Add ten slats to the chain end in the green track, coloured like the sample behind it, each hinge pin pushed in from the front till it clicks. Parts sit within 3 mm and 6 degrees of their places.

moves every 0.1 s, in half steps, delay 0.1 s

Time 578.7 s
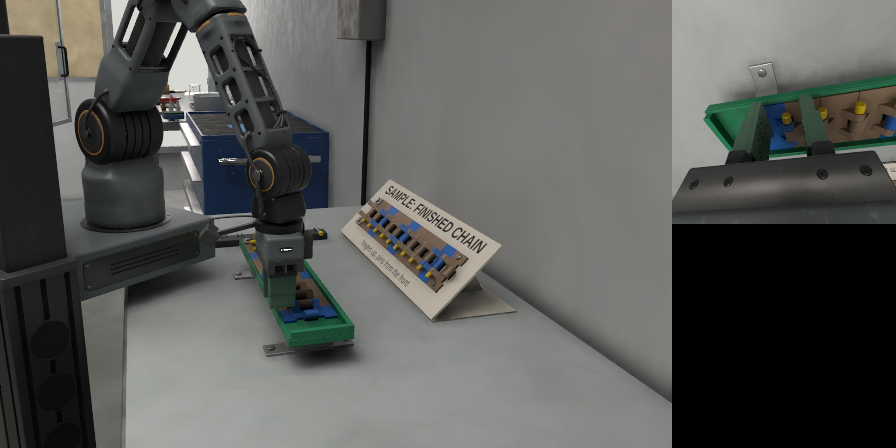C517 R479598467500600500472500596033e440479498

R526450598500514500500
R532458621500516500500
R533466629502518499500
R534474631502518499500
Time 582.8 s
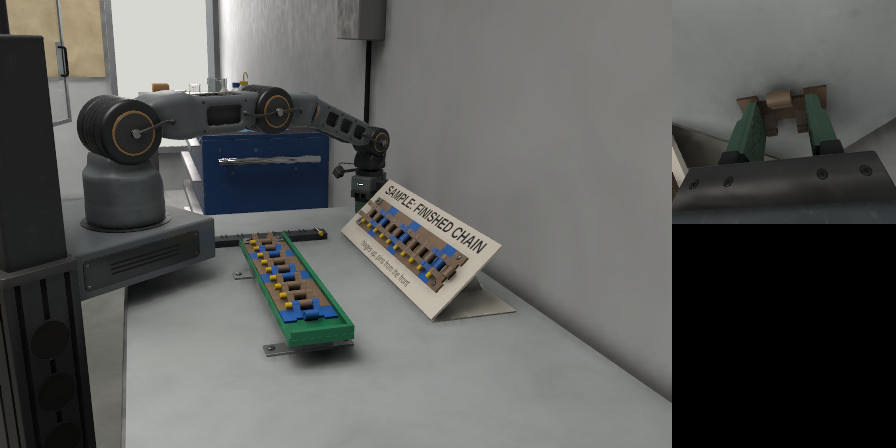C517 R522615633500600500550500587042e463540578

R500500500500500500490
R500496500500500500490
R500476500
R500450500
R500414500
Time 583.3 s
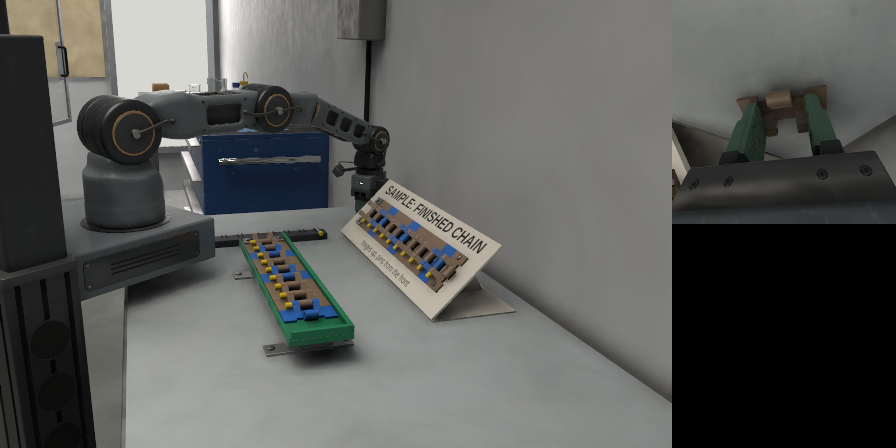C517 R522613633500600500550500587042e463539578

R501386497
R497374485500494500500
R493382468500488500500
R489410436500474500500
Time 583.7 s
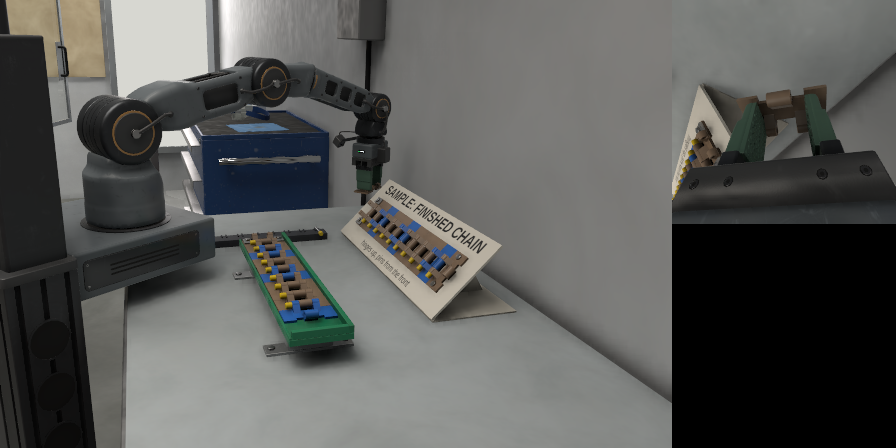C517 R522591632500600500548500588042e461524576

R482444407498462501500
R479468385498454501500
R478480376498450501500
R476488370500448500500
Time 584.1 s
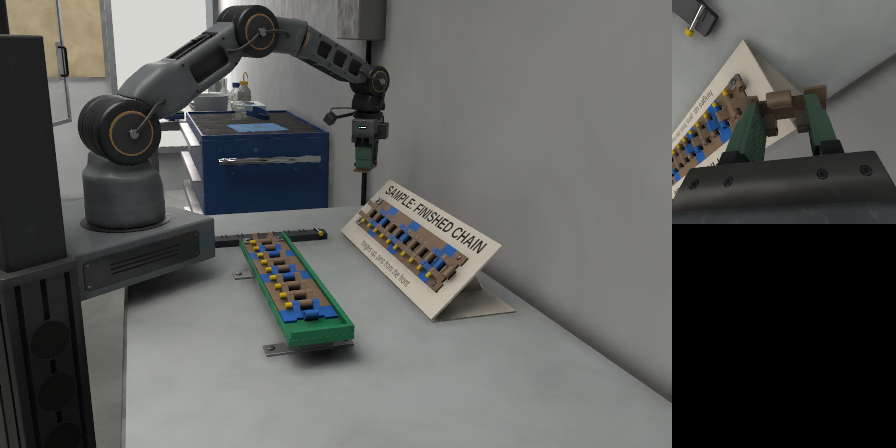C517 R519577614500600500525500597042e456499565

R474492366500446500500
R476496365498446501500
R477500367498446501500
R477504367498446501500
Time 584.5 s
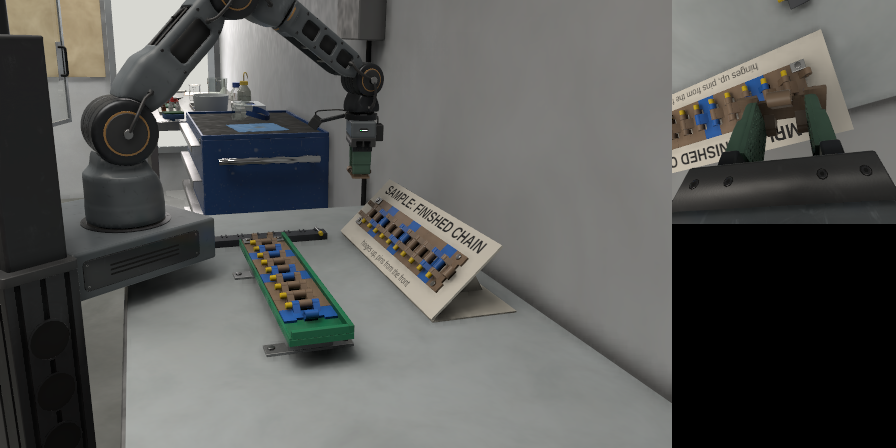C517 R513575586501600501486499599042e449484550

R476506365498446501500
R476508365498446501500
R477508367500446500500
R477510367500446500500
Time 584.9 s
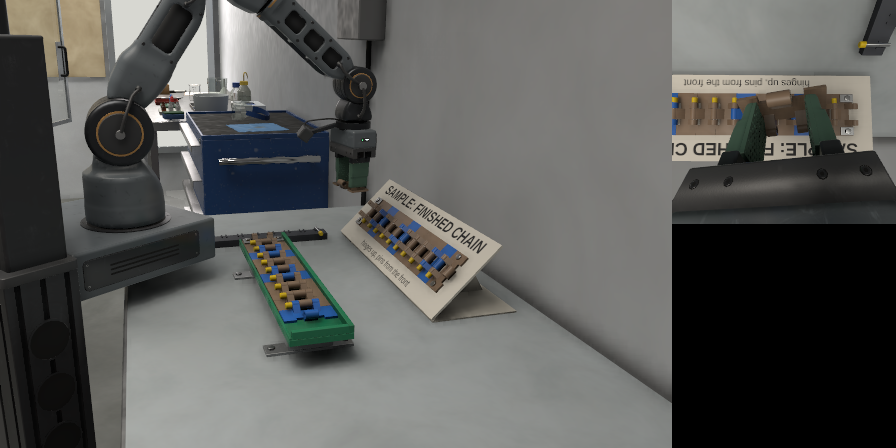C517 R508576558500600500449500586042e443476537

R476512365498446501500
R477514364497444499500
R478514366499446498500
R477516367500446500500
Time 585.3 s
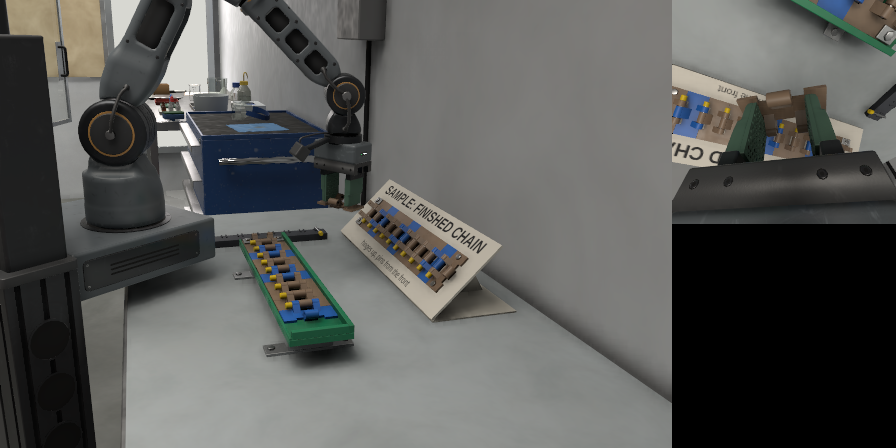C517 R502578529500600501420500559042e438473526

R477516367498446501500
R477518364497446499500
R477520364497446499500
R477524367498446501500
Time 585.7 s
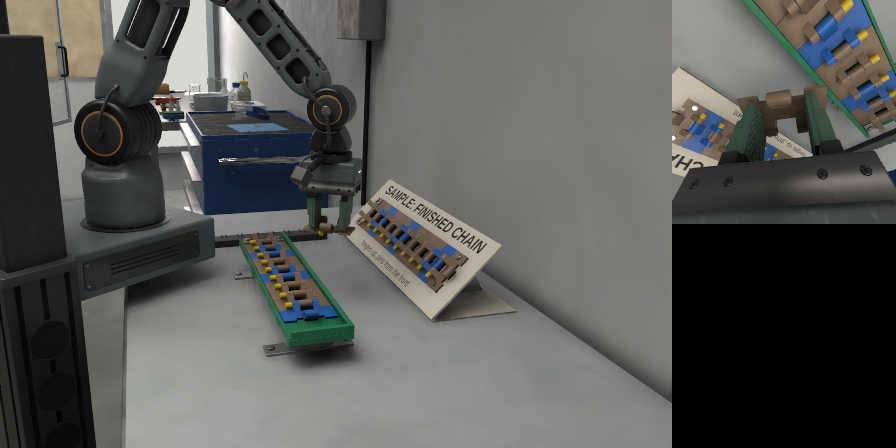C517 R497581502500600501403500524042e438473516

R478526368500448500500
R480526379500452500500
R484526396497458499500
R489528426497470499500
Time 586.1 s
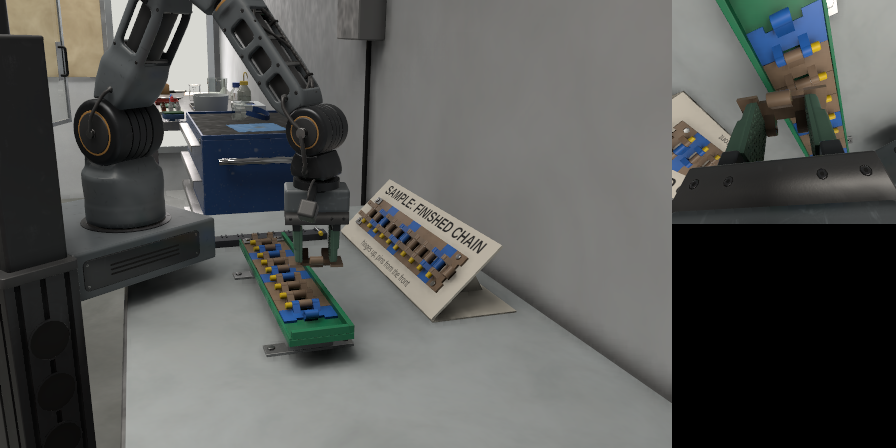C517 R492586475500600501401500487042e440477505

R495528456499484498500
R498520479500492500500
R500510493
hold
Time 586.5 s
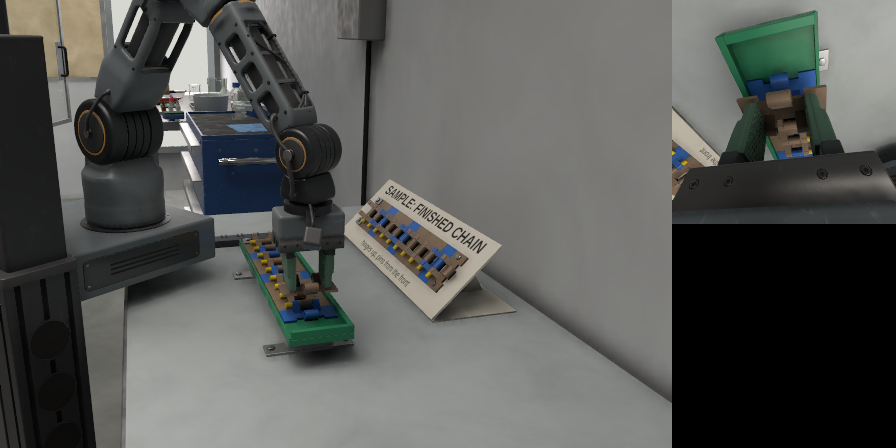C517 R490591464500600501404500472042e442480498

hold
R508506473
R516512448
R516520441
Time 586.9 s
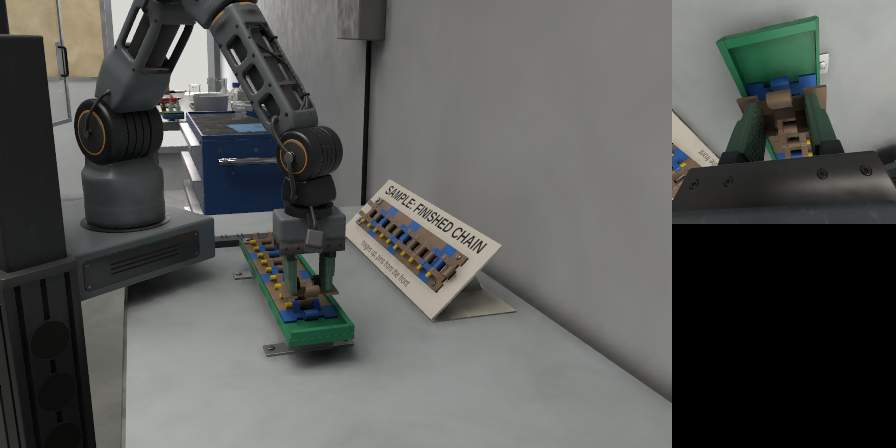C517 R491592462500600500404500471042e443481497

R513524451497502499500
R509526470482502495500
R504522488468500492500
R500514500463500491500
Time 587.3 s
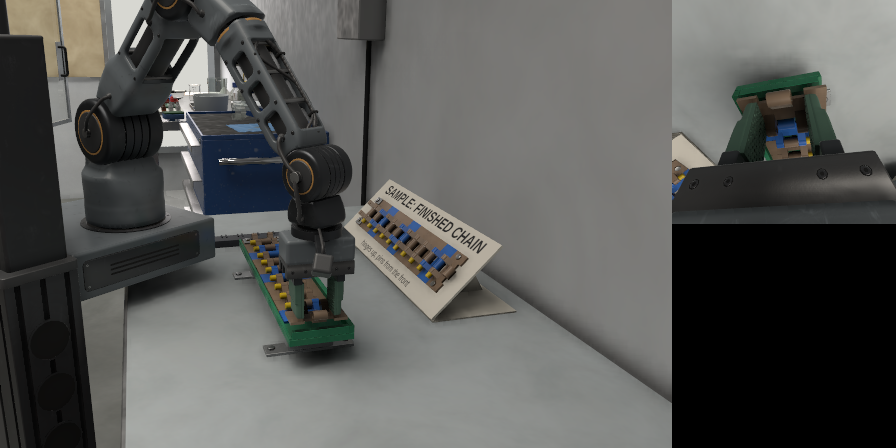C517 R494597452501600496404500473042e447487491

R499506503465500490500
R502506506478500493500
R503506508
R501504509
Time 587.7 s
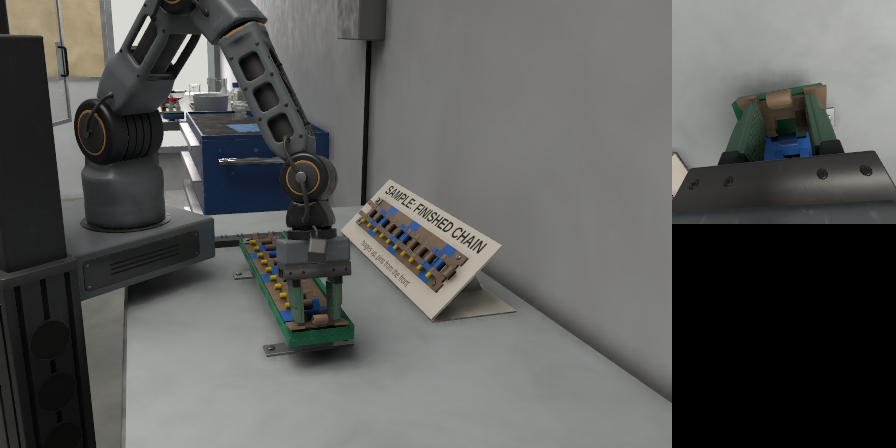C517 R494599452507596474404500472042e447485495

R499504510
R497506514503498501500
R495508515508500502500
R495508511519500507500
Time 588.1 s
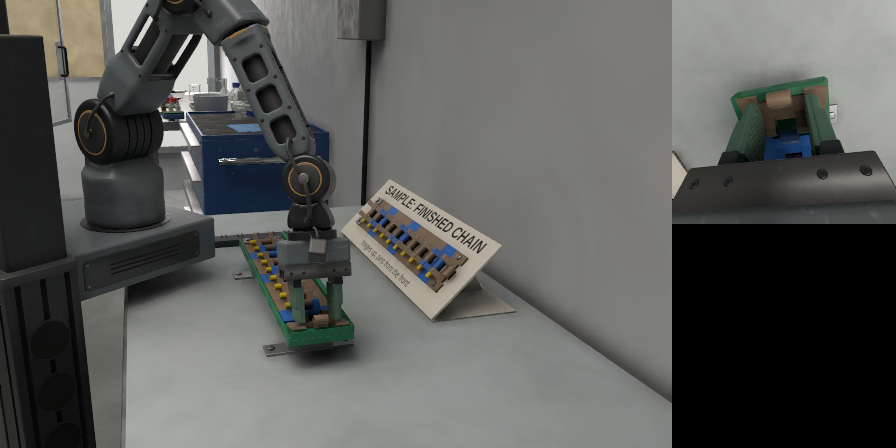C517 R494600454508596474404500472042e448485496

R496508508528500510500
R497510507534500511500
R501506504532500508500
R501506502520500506500
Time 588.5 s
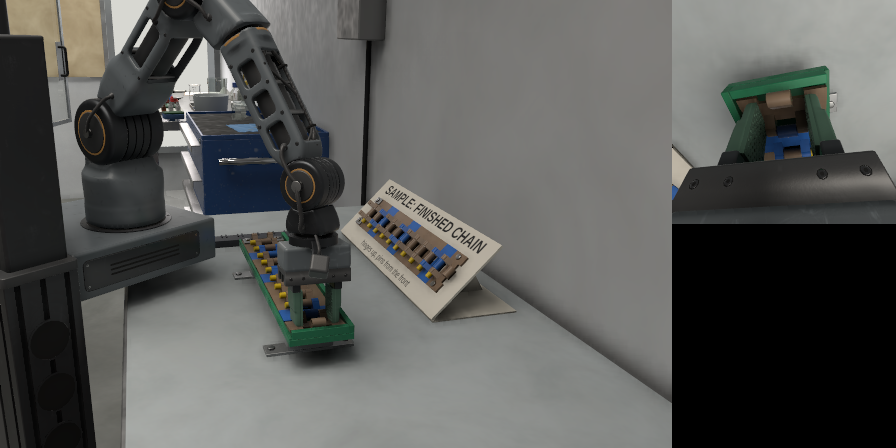C517 R493602456502600491404500472042e448487493

hold
hold
R501500497499500498510
hold
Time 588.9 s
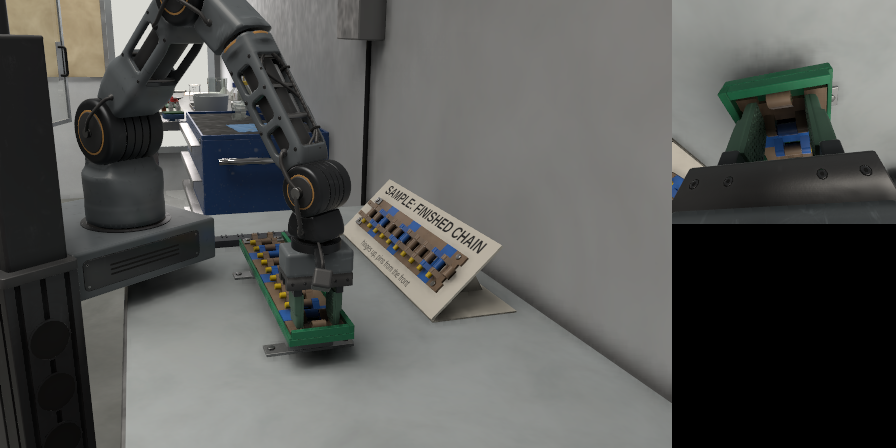C517 R493602457500600500404500472042e449489491

hold
hold
hold
hold
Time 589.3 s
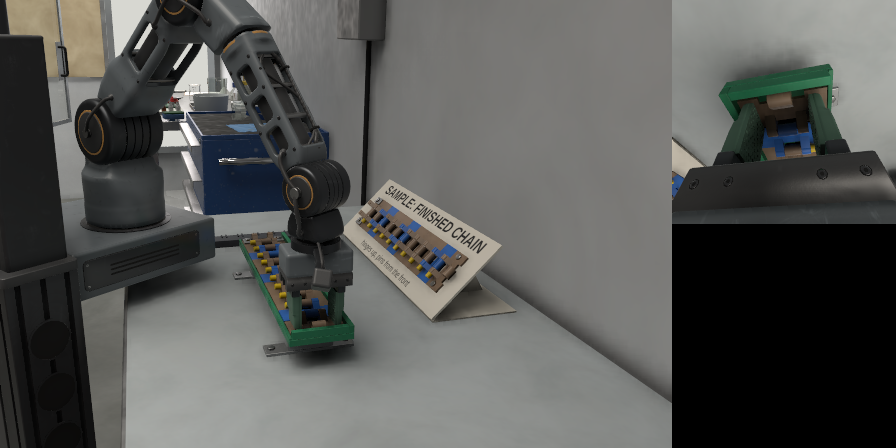C517 R493602456500600500404500472052e449489491

R498498501
R498482501
R500464507
R500460533
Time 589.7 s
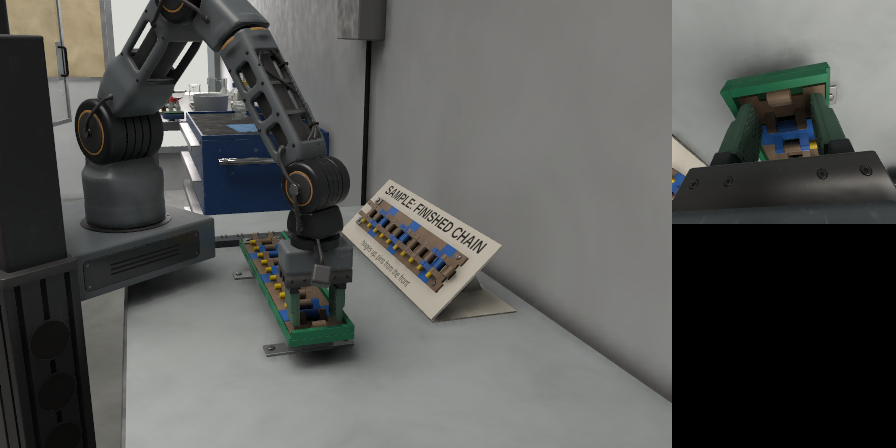C517 R493600457500600500404500472052e448488491

R502468565500500500478
R503478599
R501488621
R499496630
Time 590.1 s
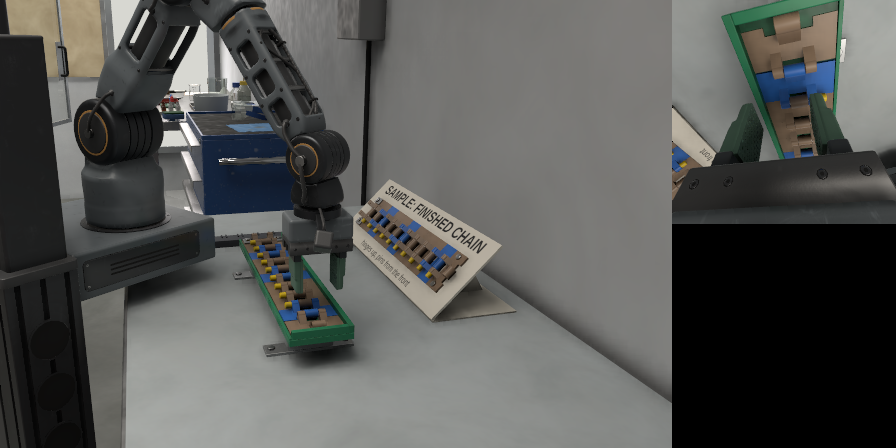C517 R493594472500600500404500472046e445481500

R502500630
R502502630
R502504633
R501506631501498502500
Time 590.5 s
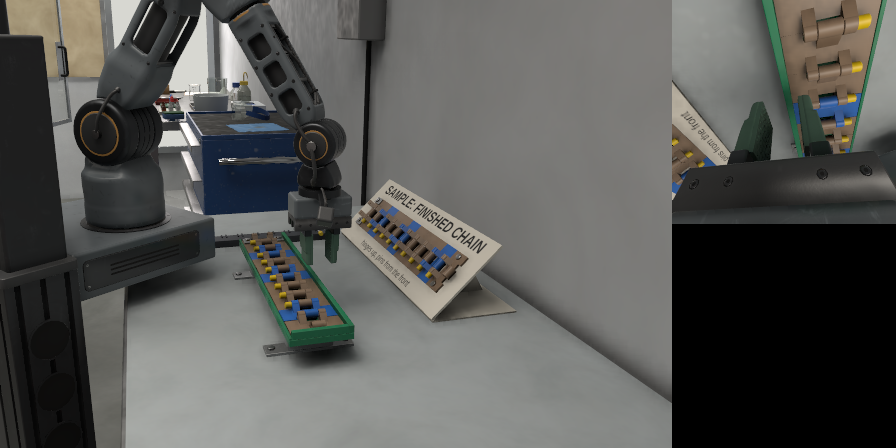C517 R493594500500600499404500472030e444477513

R501508631
R503510632
R502510633
R502512633
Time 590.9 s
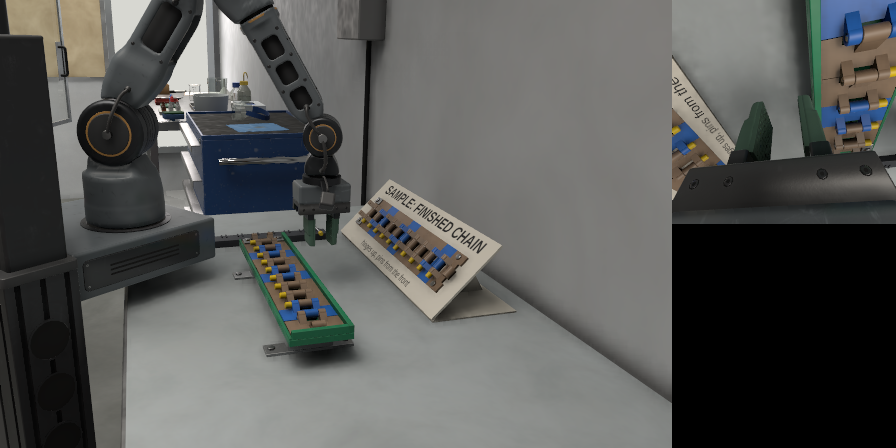C517 R494595528500600499404500471030e445476525

R502514630
R502516630
R502518630
R502520630
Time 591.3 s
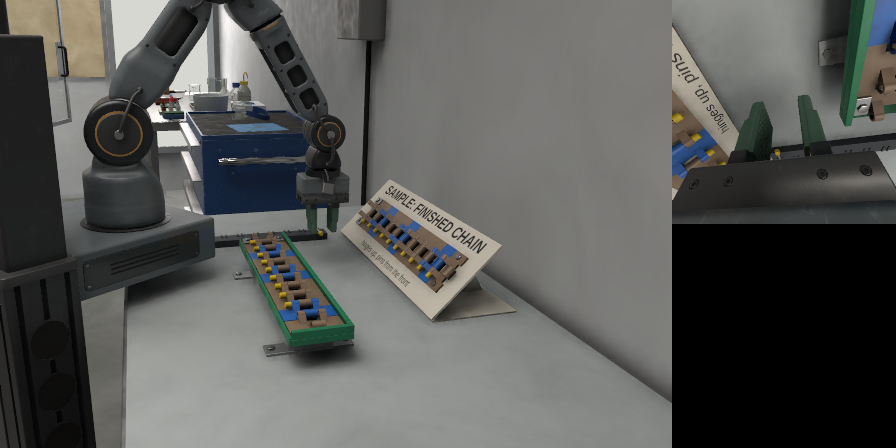C517 R494598555500600499404500471030e447479538

R502524626
R502526612
R502526590
R503526558
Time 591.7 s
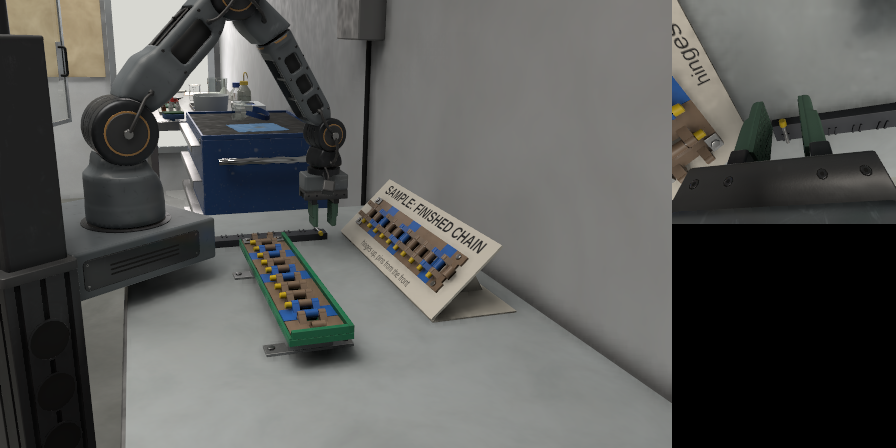C517 R494603580500600499404499471030e450485552

R502524532
R502516513
hold
hold
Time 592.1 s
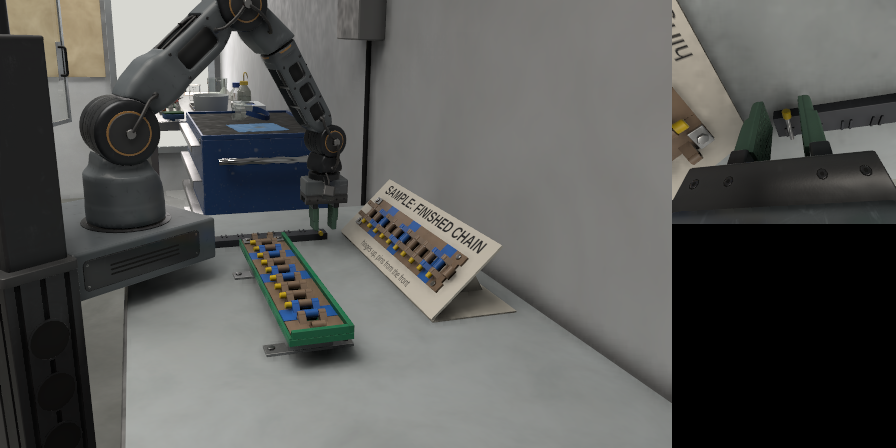C517 R494607586500600500404500471030e452490557

R500500500
R500504500500500500494
R501518502500498500500
R499530503500498500492
R499528503
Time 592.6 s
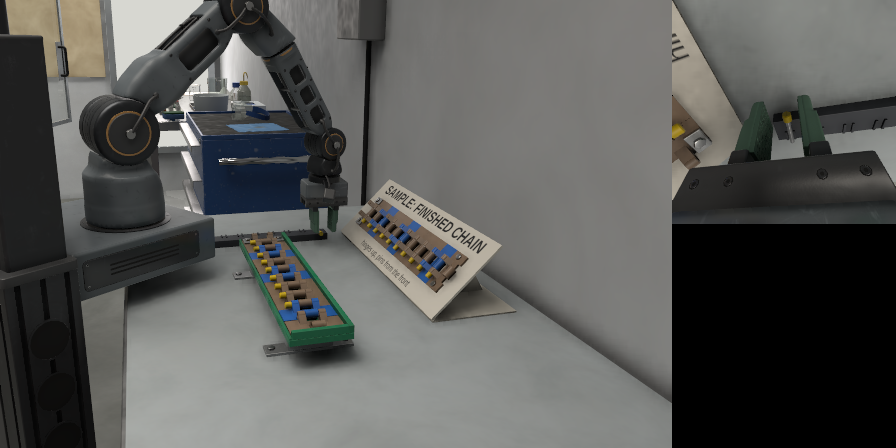C517 R494610586500600500404500470025e453491558

R500516500
hold
hold
R501500502501500497478
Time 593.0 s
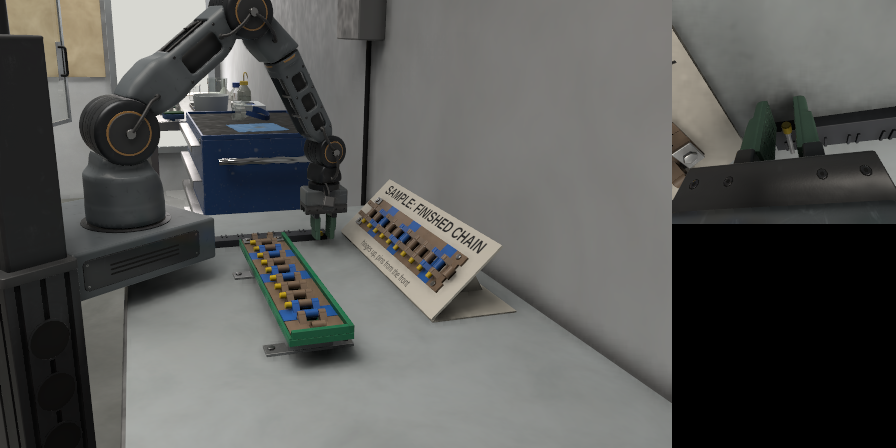C517 R494613586500600500404500470022e454493559

hold
R500500500500500500500
hold
R500498500
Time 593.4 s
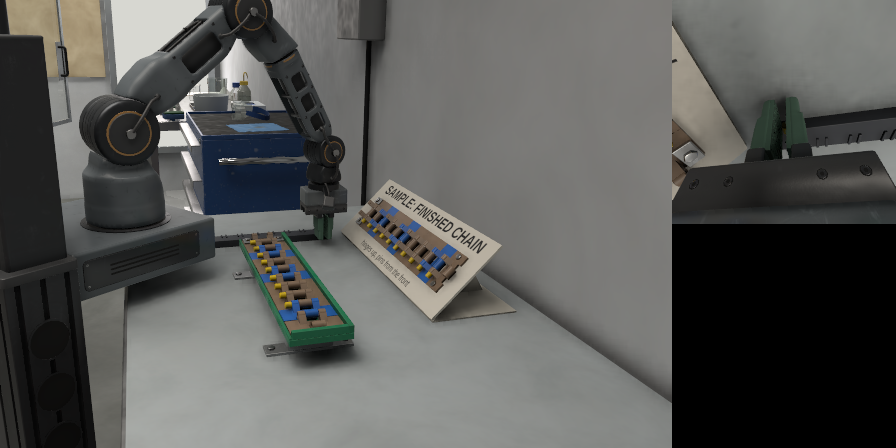C517 R494613587500600500404500470009e454493559

R500490500
R498478497
R496462479500506500500
R491452458500514500500
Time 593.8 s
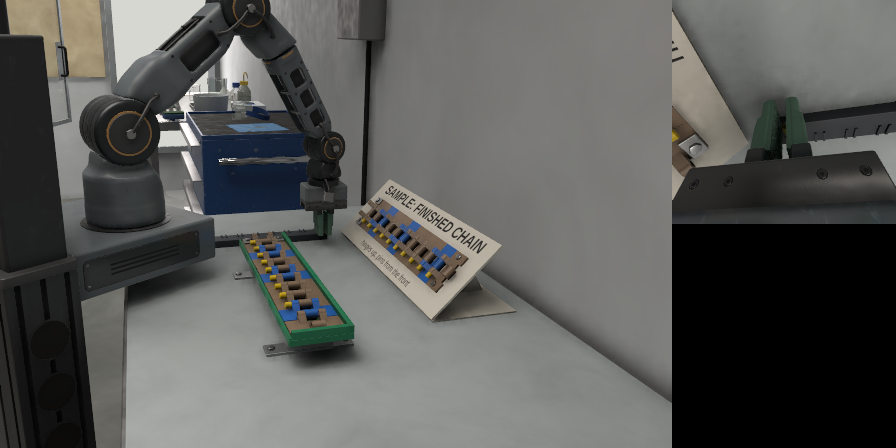C517 R494610586500600500404500471009e453492558

R484452429500524500500
R479460406500532500500
R477468396498536501500
R477476393498536501500
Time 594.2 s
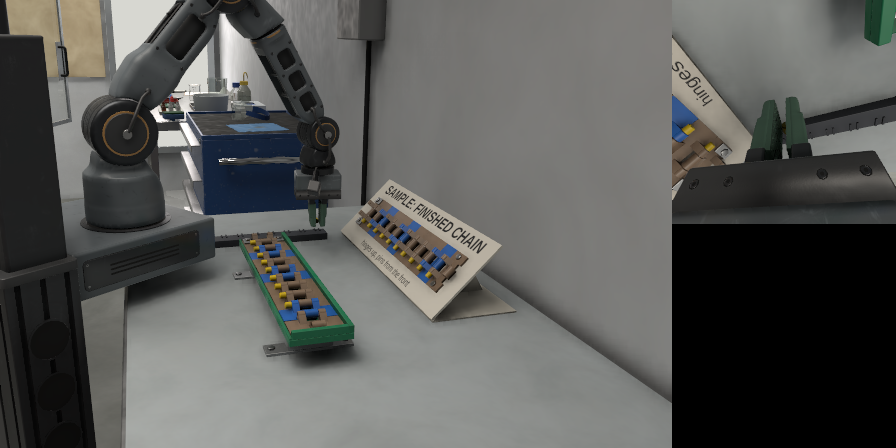C517 R490600570501600501401501489009e447482548

R476482391498536501500
R478486390500538500500
R479488389500538500500
R479490389498538501500
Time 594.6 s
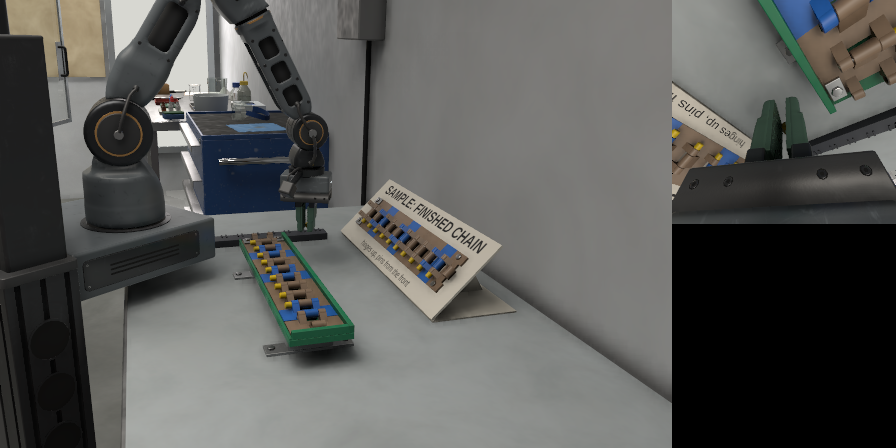C517 R485596547501600501401501517009e442476536

R484492388498538501500
R487492389498538501500
R479494389498536501500
R469496391498536501500
